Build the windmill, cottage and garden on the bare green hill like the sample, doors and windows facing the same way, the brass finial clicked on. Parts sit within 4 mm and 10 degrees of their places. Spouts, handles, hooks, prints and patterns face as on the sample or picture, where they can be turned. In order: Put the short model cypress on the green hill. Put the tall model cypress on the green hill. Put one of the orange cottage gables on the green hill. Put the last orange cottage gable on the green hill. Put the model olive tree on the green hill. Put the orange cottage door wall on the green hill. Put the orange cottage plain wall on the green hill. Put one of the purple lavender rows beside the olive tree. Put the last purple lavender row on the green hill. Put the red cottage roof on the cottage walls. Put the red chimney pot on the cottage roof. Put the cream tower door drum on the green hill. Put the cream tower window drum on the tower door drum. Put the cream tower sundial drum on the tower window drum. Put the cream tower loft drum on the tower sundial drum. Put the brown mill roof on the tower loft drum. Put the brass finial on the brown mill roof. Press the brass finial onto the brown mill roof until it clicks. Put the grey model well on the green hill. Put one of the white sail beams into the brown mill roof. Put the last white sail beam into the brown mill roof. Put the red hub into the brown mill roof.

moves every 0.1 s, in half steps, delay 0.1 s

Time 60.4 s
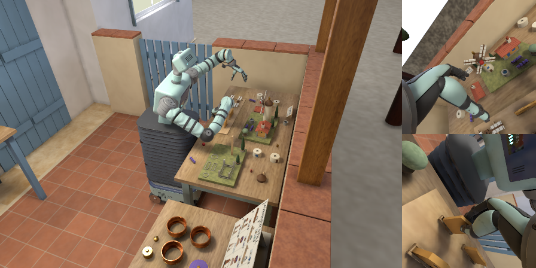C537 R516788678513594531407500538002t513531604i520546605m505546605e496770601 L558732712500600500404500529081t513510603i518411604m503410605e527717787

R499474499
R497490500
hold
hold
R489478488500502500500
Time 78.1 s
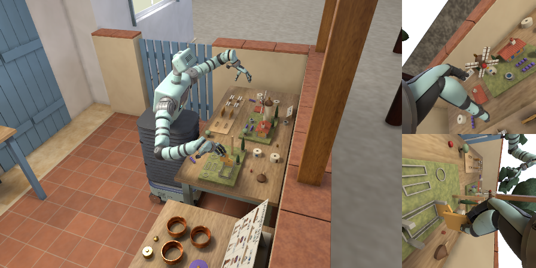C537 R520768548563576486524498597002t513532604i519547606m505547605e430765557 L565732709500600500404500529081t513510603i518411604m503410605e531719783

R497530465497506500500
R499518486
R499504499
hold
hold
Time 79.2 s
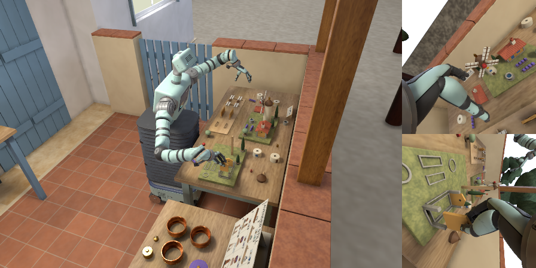C537 R520775539562576481531499595002t513532604i519547606m505547605e430767558 L565732709500600500404500529081t513510603i518411604m503410605e531719783

hold
R501498501503500505500
R503502500505500510500
R503502500505500510500
R503500500505502510500
R501500501502502507500
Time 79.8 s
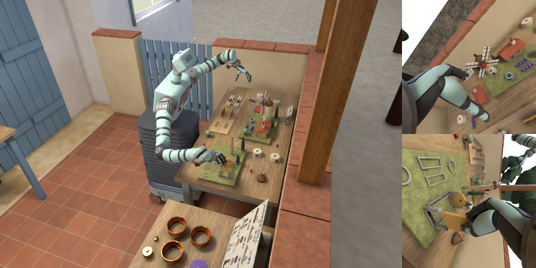C537 R520776538557580484531497595002t513532604i519547606m505547605e432765557 L565732709500600500404500529081t513510603i518411604m503410605e531719783

R500500503500500503500
R500500503
R499500501
R499500501
R499500501499500499500
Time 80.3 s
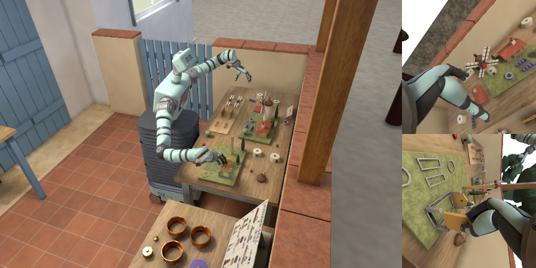C537 R521777538555582485531497595002t513532604i519547606m505547605e433764557 L565732709500600500404500529081t513510603i518411604m503410605e531719783

R499500501498500496500
R496502502500500494500
R493502505498500493500
R493502505497500492500
R493502505495500490500
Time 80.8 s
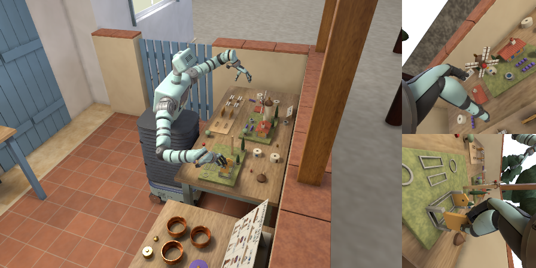C537 R521778538558580484531497595002t513532604i519547606m505547605e432766558 L565732709500600500404500529081t513510603i518411604m503410605e531719783

R493500505497500492500
R496500502498500496500
hold
hold
R497494503
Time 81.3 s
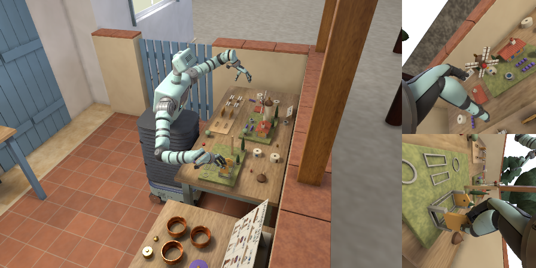C537 R520779539562576482531497595002t513532604i519547606m505547605e430769559 L565732709500600500404500529081t513510603i518411604m503410605e531719783

R497496503
R497500503500500497500
R499504501
R499508501
R499514501
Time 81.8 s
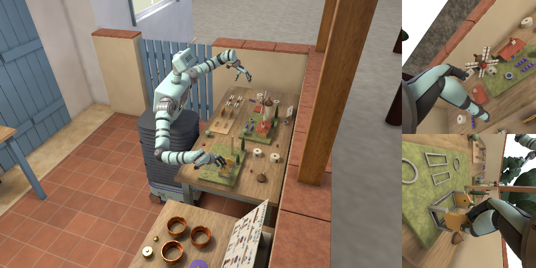C537 R520780539563575482531497595002t513532604i519547606m505547605e430770560 L565732709500600500404500529081t513510603i518411604m503410605e531719783

R499518501
R497520503
R497518503t500515494i499492497
R499512501
R499508501
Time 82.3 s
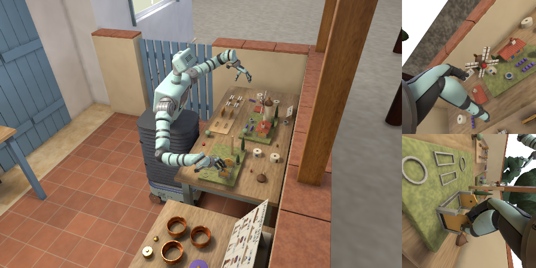C537 R520786539563575482531497595002t512532604i520547606m505547605e430773561 L565732709500600500404500529081t513510603i518411604m503410605e531719783

R499506501
R499506501
R499506501
R497502503
R497498503
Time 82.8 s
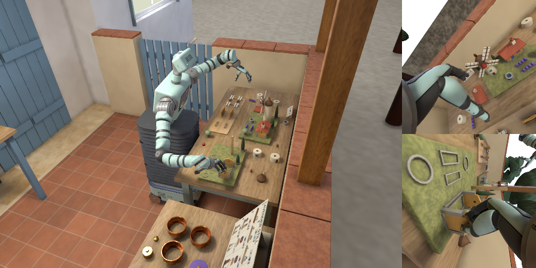C537 R520789539563576482531497595002t512533604i520547606m505547605e430775562 L565732709500600500404500529081t513510603i518411604m503410605e531719783

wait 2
Rt501507498i499496499m500496499
Rt501500500i500500501m500499500
Rt500499500i500501500m500501500
Rt500499500i500502500m500502500
Rt500499499i500502499m500503499
Rt500498499i500503499
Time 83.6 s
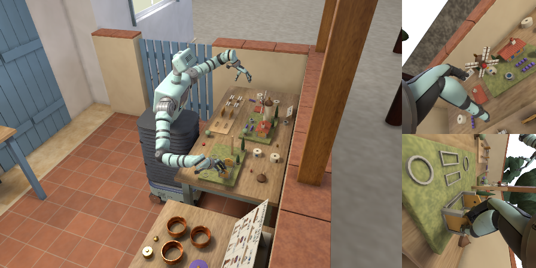C537 R520789539563576482531497595006t512530605i520549606m505549606e430775562 L565732709500600500404500529081t513510603i518411604m503410605e531719783

Rt500493500i500507500m500507500
R499496501i500506500m500506500
Rm500504500
hold
Rt501499500
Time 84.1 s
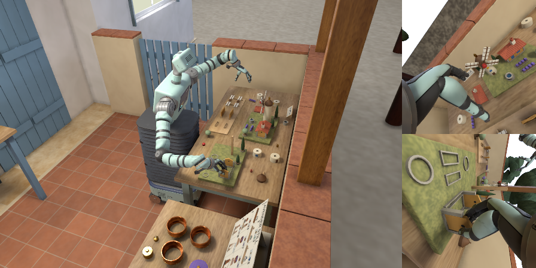C537 R520789539563576482531497595019t512524604i520555605m505555605e430775562 L565732709500600500404500529081t513510603i518411604m503410605e531719783

hold
hold
hold
R488484505
R476470508
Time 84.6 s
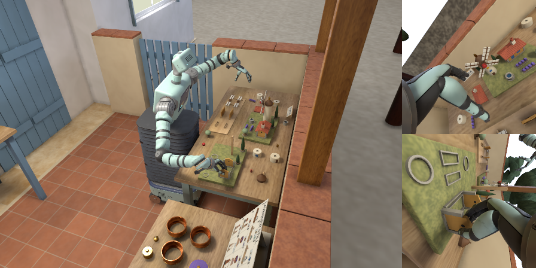C537 R520789539563576482531497595020t513524604i520555605m505555605e430775562 L565732709500600500404500529081t513510603i518411604m503410605e531719783

R464456519501500501500
R457448537503500505500t500498500i500501500m500501500
R460454563505498515500
R467466588507498525500t500497500i500503500m500503500e471464488
R476476599509498529500t500497500i500503500m500503500
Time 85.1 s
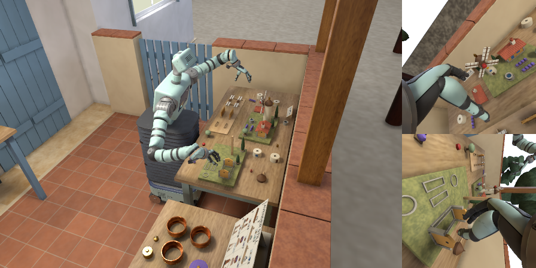C537 R510778550557581484531497595022t513522604i520556605m505556605e419769560 L565732709500600500404500529081t513510603i518411604m503410605e531719783

R483484600509498529500
R487490598509498529500t500496500i500504500m500504500
R487492598509498529500t500498500i500502500m500502500
R487494598509498529500t500495500i500505500m500505500
R489494600509498529500t500498500i500502500m500502500
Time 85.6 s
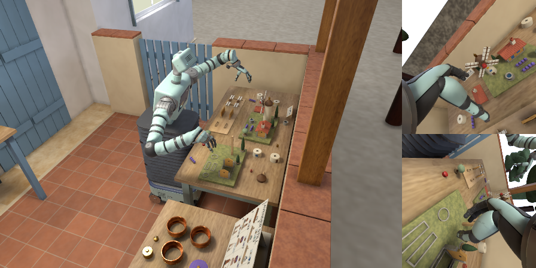C537 R505775577532594490531499595030t513518604i520561605m505561605e417757556 L565732709500600500404500529081t513510603i518411604m503410605e531719783

R490496598509498529500t500494500i500506500m500506500e549466487
R490498598510498528500t500498500i500502500m500502500
R493498598509498526500t500493500i500506500m500506500
R493498598508500524500t500498500i500502500m500501500
R490500598507500517500t500493500i500507500m500506500
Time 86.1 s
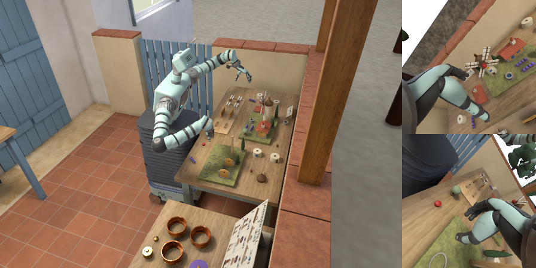C537 R503776605506600498530501595043t512512604i520567606m505567605e430747552 L565732709500600500404500529081t513510603i518411604m503410605e531719783

R489502600t500498500i500502500m500502500
R488506604501500501500t500494500i500506500m500506500e570536514
R488510604e578542524
R489520600m500504500e578544529
R490528593e570548536
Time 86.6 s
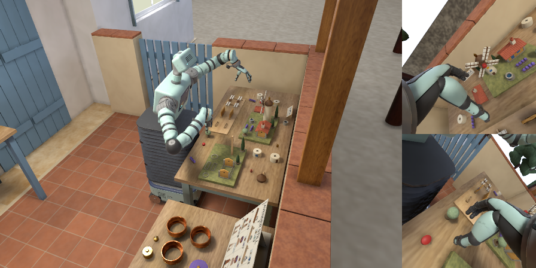C537 R500778632500600499530501595055t512506604i520574606m505573605e449753555 L565732709500600500404500529081t513510603i518411604m503410605e531719783

R493532566e547548531
R495532539
R495520517
hold
hold
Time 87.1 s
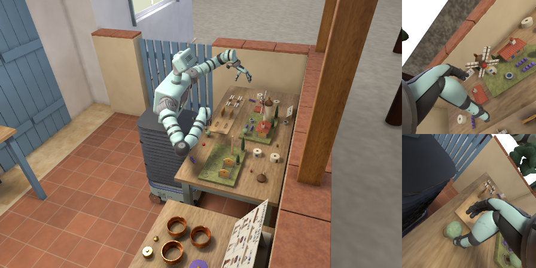C537 R499786645500600500530500595057t512505604i520574606m505574605e460763562 L565732709500600500404500529081t513510603i518411604m503410605e531719783

hold
hold
hold
R499498499
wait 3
R499516499
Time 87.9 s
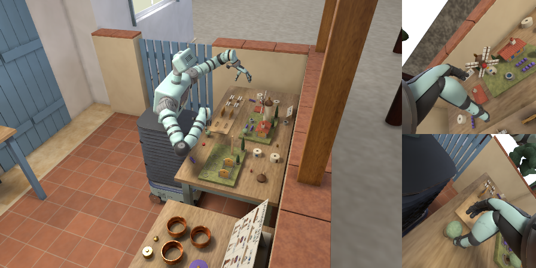C537 R499786645500600500530500595057t512505604i520574606m505574605e459763561 L565732709500600500404500529081t513510603i518411604m503410605e531719783

R499534499t500502500i500498500m500498500
R497536500t501504500i500499500
R499532501t500503500i500499500
R499524501500500500500
R497516500t500505500i500497500m500497500
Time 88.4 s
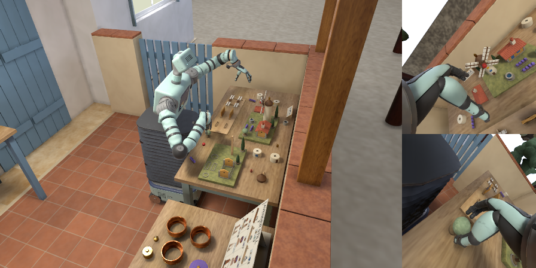C537 R499795645500600500530500595053t513508604i520573606m505573605e456768563 L565732709500600500404500529081t513510603i518411604m503410605e531719783

R499508499t501500500i500501500m500499500
Rt500504500i500498500m500498500
Rt500499500i500498500
Rt500502500i500498500m500497500
Rt500504500i500496500m500495500
Ri500495500m500495500
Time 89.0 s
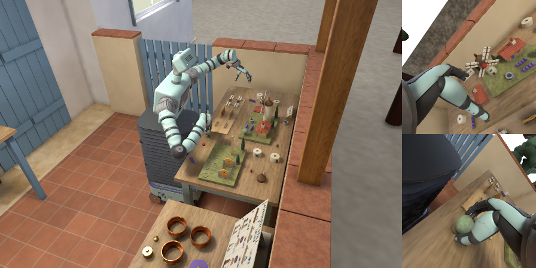C537 R499797644500600500530500595047t513510605i520571606m505569606e455770563 L565732709500600500404500529081t513510603i518411604m503410605e531719783

Rt500504500m500495500
Rt500504500i500495500m500495500
Rt500504500i500495500m500494500
Rt500499500i500494500m500500499
Rt500503499i500499499m500498499
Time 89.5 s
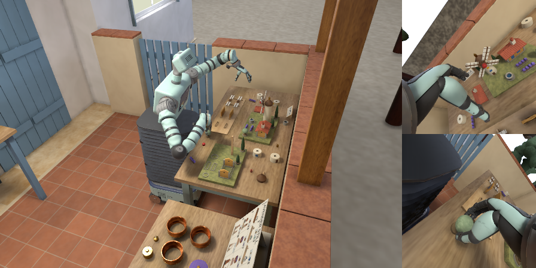C537 R499797644500600500530500595037t513514605i520564606m505563606e455770563 L565732709500600500404500529081t513510603i518411604m503410605e531719783

Rt500508499i499498499m500497499
Rt501513498i499497499m500495499
R499496501m500495499
R499486501i500495499m500494498
R497474500
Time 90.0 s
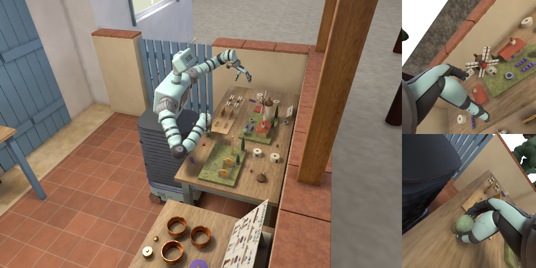C537 R499796644500600500530500595036t513515604i520564605m505563605e455770563 L565732709500600500404500529081t513510603i518411604m503410605e531719783

R497464500
R497462500i499495500m500494499
R497476500
R499490501
hold
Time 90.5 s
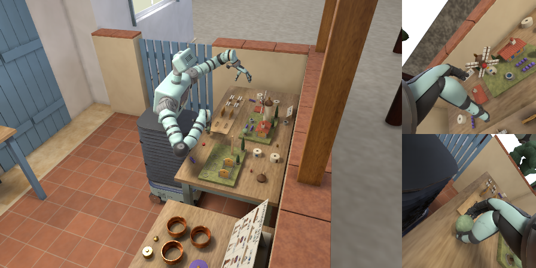C537 R499789644500600500530500595036t513515604i520564605m505563605e458764562 L565732709500600500404500529081t513510603i518411604m503410605e531719783

hold
R498476487e494488495
R497456468e483468483
R495454439
R494462414
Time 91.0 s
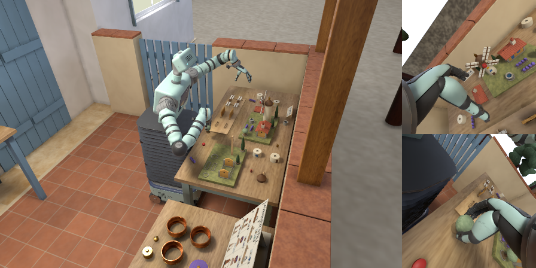C537 R499783639500600500530500595036t513515604i520564605m505563605e456761560 L565732709500600500404500529081t513510603i518411604m503410605e531719783

R493472400
R492482394500504500500e405456477
R492490391499514501500e407460487
R494494393499526501500e409458494
R495496391499532501500e416464501
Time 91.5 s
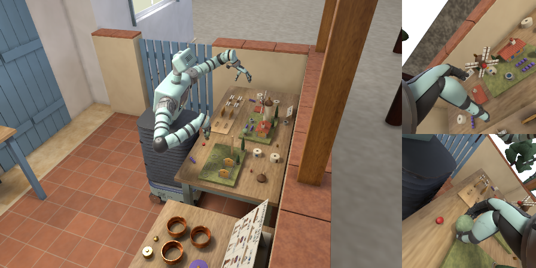C537 R497778611500600501537499593036t513515604i520564605m505563605e431746552 L565732709500600500404500529081t513510603i518411604m503410605e531719783

R494498390497536503500e425480506
R494498390497538503500e438498509
R492500391497538500500
R491504390496538502500
R492504391497540503500
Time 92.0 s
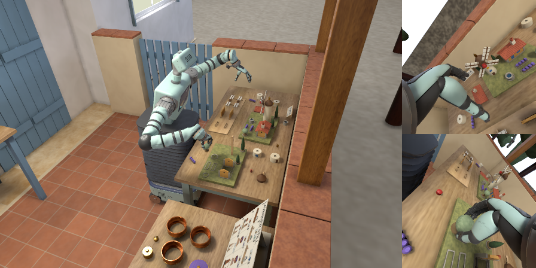C537 R496778581499600501567500575036t513515604i520564605m505563605e412743555 L565732709500600500404500529081t513510603i518411604m503410605e531719783

R494508393497540503500
R492514391499538501500
R493522397497536500500
R493530408496532502500
R495536437497520503500
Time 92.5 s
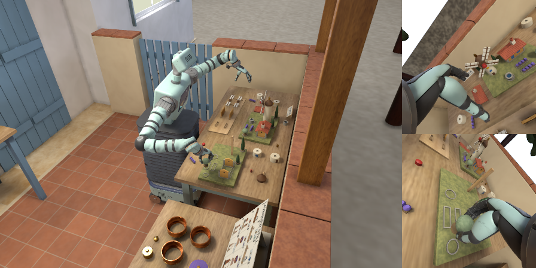C537 R494782552498600501588501547036t513515604i520564605m505563605e406746557 L565732709500600500404500529081t513510603i518411604m503410605e531719783

R497536465499508501500
R498522485t499511498
hold
hold
hold
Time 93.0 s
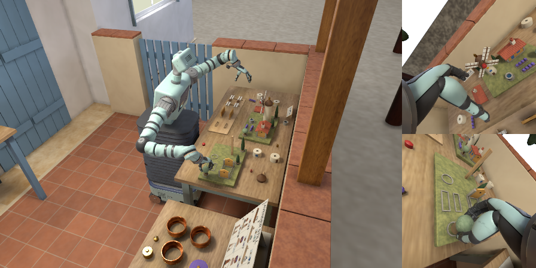C537 R494789544497600501591502542036t512515604i520564605m505563605e406749557 L565732709500600500404500529081t513510603i518411604m503410605e531719783

hold
hold
R497496503
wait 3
R499500501t501511498
R497504503501500499500
R497504503
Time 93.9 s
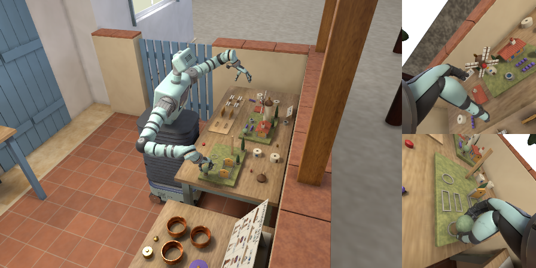C537 R493789544497600501591502542036t512515604i520563605m505563605e406749557 L565732709500600500404500529081t513510603i518411604m503410605e531719783

R499504501
R499506501
R499506501
hold
hold
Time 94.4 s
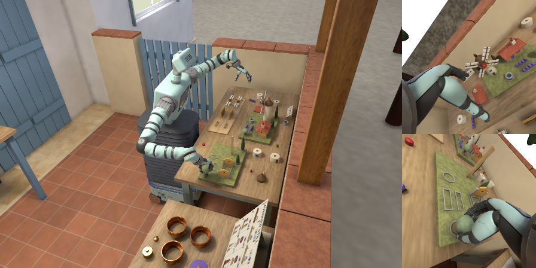C537 R493792544498600501591501542036t512515604i520563605m505563605e406751557 L565732709500600500404500529081t513510603i518411604m503410605e531719783

R497496503
hold
Rt501508499i500496500m500495499
Rt500503500i500499500m500498500
Rt500499500i500501500m500501500
Rt500499500m500501500
Rt500498500i500502500m500502500
Rt500498500i500503500m500503500
Rt500495500i500505500m500506500
Rt500496500
hold
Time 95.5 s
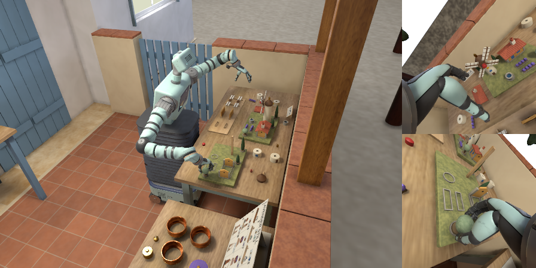C537 R493792544498600501591502542043t512512604i520567606m505567606e406751557 L565732709500600500404500529081t513510603i518411604m503410605e531719783

hold
R499494501t500498500i500502500m500502500 L499494504
R499482501t500497500i500503500m500503500 L499478510
R499466504t500498500i500502500m500502500 L503466521
R493450517 L513476549e484504521
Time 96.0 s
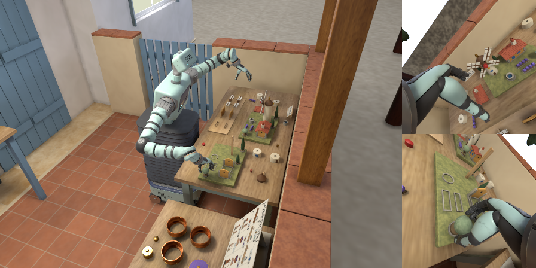C537 R493789544498600501591502542052t512507604i520572606m505572605e406750557 L565729710500600500404500529081t513510603i518411604m503410605e530718783

R486436533t501502500i500498500m500497500 L520494574
R479434554t501503500i500499500m500498500 L522512584
R473436570t501508500i500497500m500497500 L520518580
R469438574501500501500t500504500i500497500m500496500 L515516561
R470438573t500504500i500496500m500495500 L509512541
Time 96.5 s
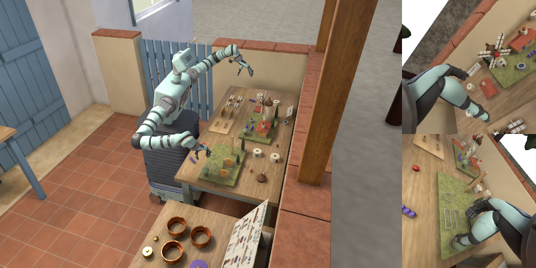C537 R489773557498600500591502542046t513511605i520570606m505570606e400744558 L571730729500600499404500529081t513510603i518411604m503410605e521721794

R470438573i500496500m500495500 L505506521
R470440573t500502500i500499500m500499500
R469442571t500507499i500497499m500497499
R471444568t500504500i500495500m500496500
R478454555i500495500
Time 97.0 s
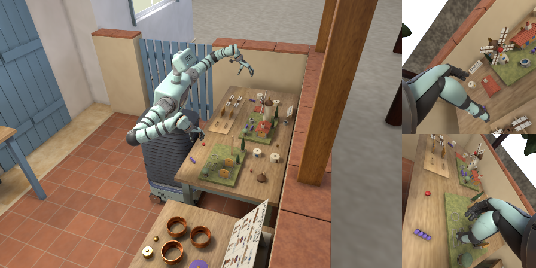C537 R481757577498600500591502542036t513516604i520565605m505564605e394739561 L573732733500600500404500529081t513510603i518411604m503410605e517721798

R482468538t500501500i500499500m500499500
R490482520t500506499i499497499m500497499
Rt500501500i500499500m500499500
Rt500503500i500497500m500497500
Rt499497500i500500501m500500501
